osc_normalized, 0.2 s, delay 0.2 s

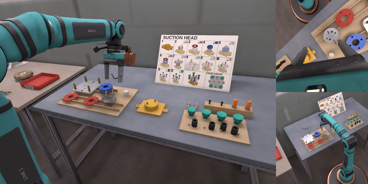R 568 93 972, -32 -8 -94, 17 97 -14, 102. Camera 60 -453 1315, 68 53 -51, 58 -81 -8

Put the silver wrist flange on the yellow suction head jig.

[-0.002, 0.019, -0.090, 0.000, 0.000, 0.000, -0.85]
